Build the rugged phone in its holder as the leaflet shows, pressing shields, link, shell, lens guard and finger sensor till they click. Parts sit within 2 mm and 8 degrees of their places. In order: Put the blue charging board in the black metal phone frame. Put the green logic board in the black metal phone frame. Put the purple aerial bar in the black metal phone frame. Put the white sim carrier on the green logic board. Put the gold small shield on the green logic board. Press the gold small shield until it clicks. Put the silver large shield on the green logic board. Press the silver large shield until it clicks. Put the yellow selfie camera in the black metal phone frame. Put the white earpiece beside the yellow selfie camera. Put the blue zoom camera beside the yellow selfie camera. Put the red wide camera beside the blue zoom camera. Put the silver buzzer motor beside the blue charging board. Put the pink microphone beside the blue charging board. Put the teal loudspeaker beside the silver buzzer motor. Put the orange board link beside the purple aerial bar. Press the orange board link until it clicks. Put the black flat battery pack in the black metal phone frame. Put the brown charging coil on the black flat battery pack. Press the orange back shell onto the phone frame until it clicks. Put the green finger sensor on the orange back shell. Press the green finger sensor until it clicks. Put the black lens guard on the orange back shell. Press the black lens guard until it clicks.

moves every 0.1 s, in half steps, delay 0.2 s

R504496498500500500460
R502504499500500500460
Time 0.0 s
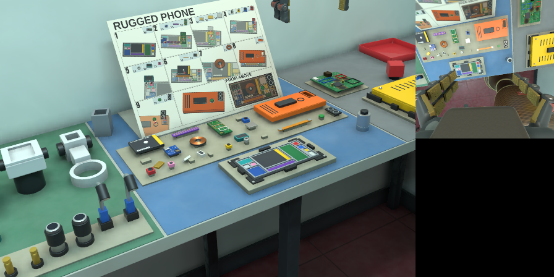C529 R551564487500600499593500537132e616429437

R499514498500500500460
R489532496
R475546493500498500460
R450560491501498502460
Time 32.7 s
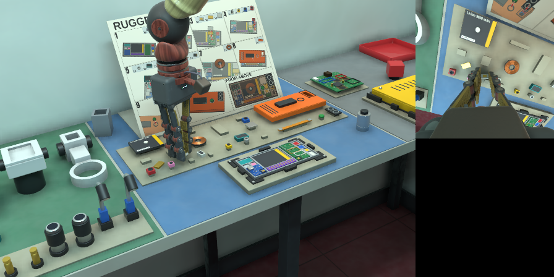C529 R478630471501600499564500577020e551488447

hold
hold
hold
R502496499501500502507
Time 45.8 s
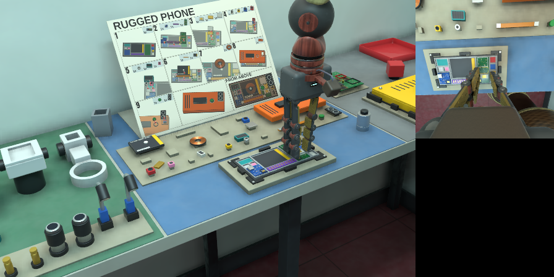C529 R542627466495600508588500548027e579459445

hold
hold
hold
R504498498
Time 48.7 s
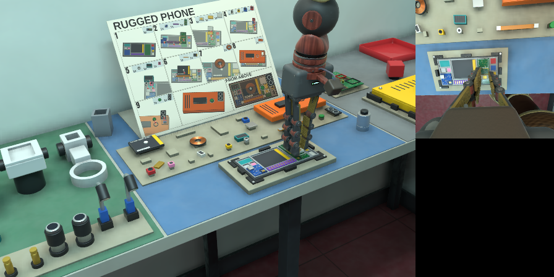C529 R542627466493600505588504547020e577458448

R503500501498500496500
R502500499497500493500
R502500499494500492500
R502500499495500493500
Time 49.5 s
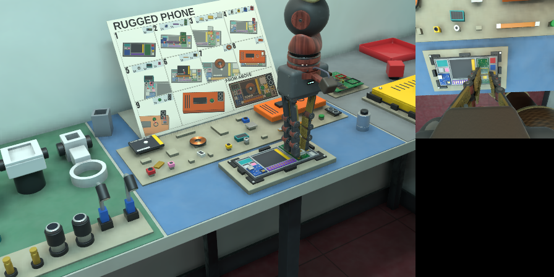C529 R542627466499600501588501547020e575459449

hold
R501494497502500505500
hold
R502500499
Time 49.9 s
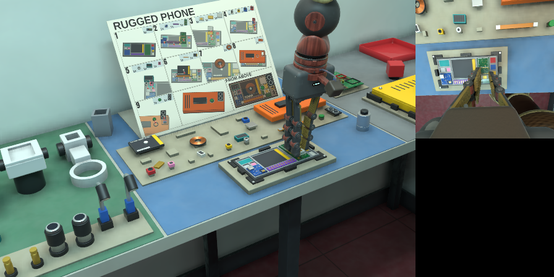C529 R542627466493600506588504546020e577458448

R504500498499500498500
R504500498498500496500
R504500500497500493500
R503500501496500491500
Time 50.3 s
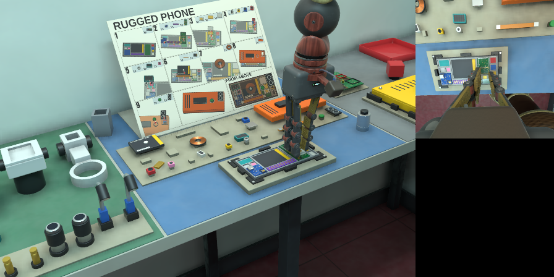C529 R542627466494600505588503547020e576458448

R502500499497500493500
hold
hold
R502496499
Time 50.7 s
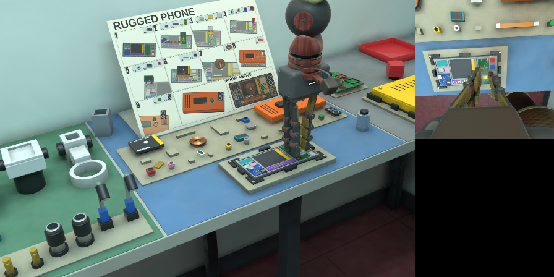C529 R542627466499600503588500547020e575459449

hold
hold
hold
R504496498500500500505
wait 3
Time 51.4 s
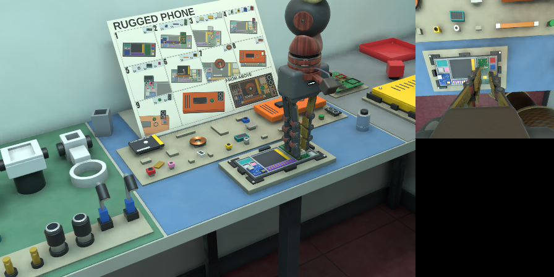C529 R542627466499600503588500547020e575459449

hold
hold
R500492500500500500504
R497486499
R482482499498496501500
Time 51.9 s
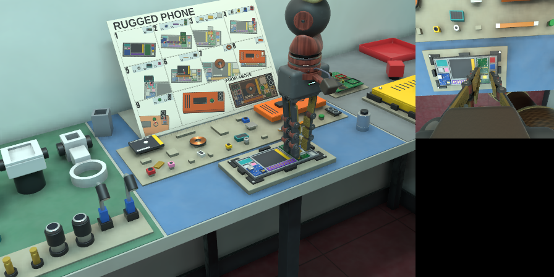C529 R542627466499600503588500547026e575459449

R464486498498490501500
R439490500500486500500
R421494500500482500500
R405492498500478500500
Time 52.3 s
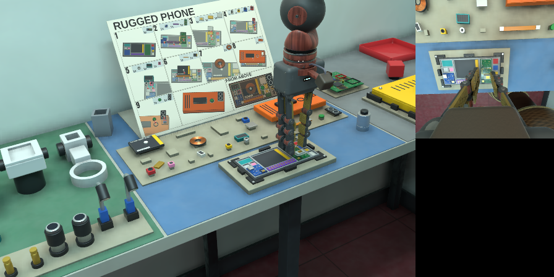C529 R537625466499600502586500550029e574459448

R399494498497474499500
R393494499498474501500
R391496500498474501500
R392496497500474500500
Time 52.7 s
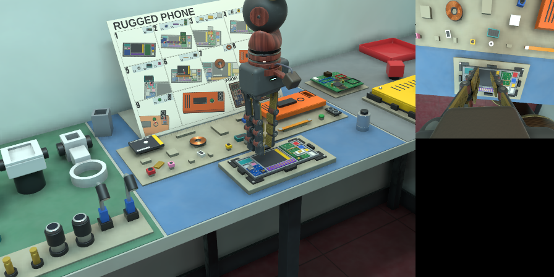C529 R518624466500600501577500563029e566464446

R391496500500474500500
R393498499498474501500
R393498499499474503500
R397498499499474503500
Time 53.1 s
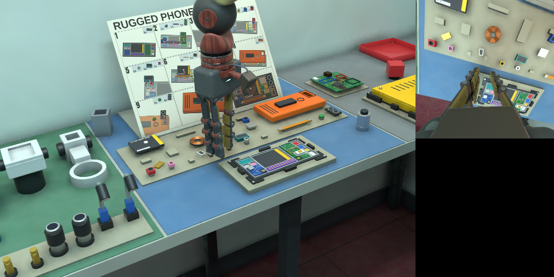C529 R495624466501600500565499576029e557474444

R403500499501476502500
R417504499500480500500
R434508498500484500500
R460510498499490503500
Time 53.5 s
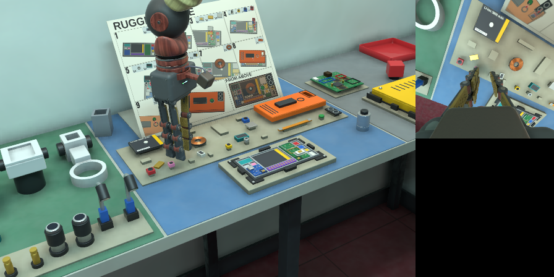C529 R474625466501600499550500586029e548486443

R480508498499494503500
R496502500
R502498499501500502500
hold
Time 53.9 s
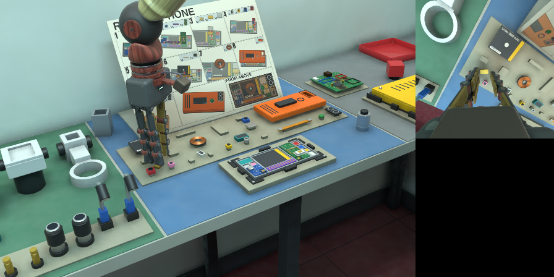C529 R466628466501600499544501590029e545492443

hold
hold
R502504499
R502512499
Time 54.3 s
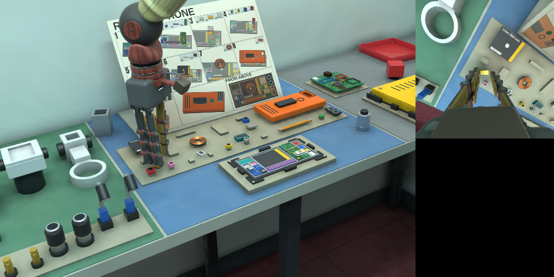C529 R466628466501600499545501589029e546492443

R504516498
R501510497
R501504497
R504502498
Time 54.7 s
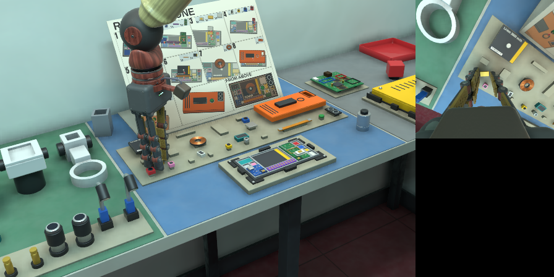C529 R466631465501600499545501589029e545494443

hold
hold
hold
R502496499500500500493
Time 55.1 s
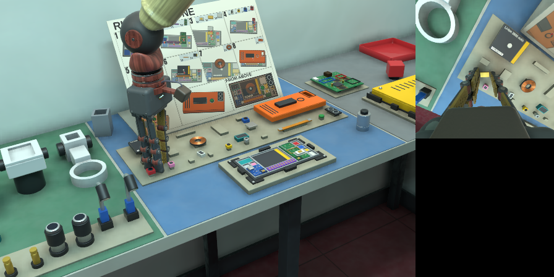C529 R466632465501600499545501589029e545495444

hold
hold
hold
hold
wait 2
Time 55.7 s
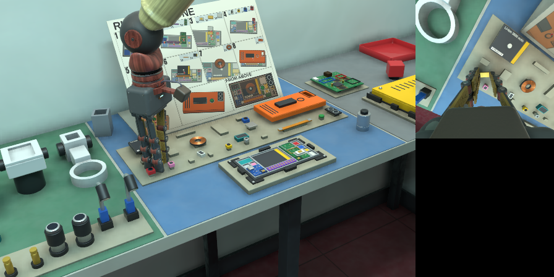C529 R466632465501600499545501589024e545495444

hold
R504492498501504502500
R504488498501510502500
R506486499500520500500
R507488501500530500500
R510492502500542500500
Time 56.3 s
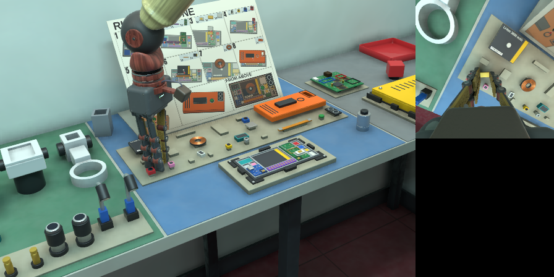C529 R466631465500600499549501587024e545494443

R509496500500550500500
R511498500500550500500
R509500500500540500500
R507502501500526500500
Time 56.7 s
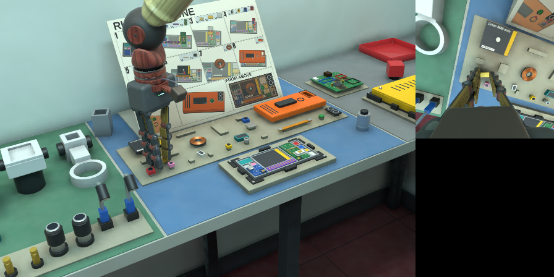C529 R467630466500600499572500569024e546493444

R504504500500516500500
R504502498
R504500498
hold
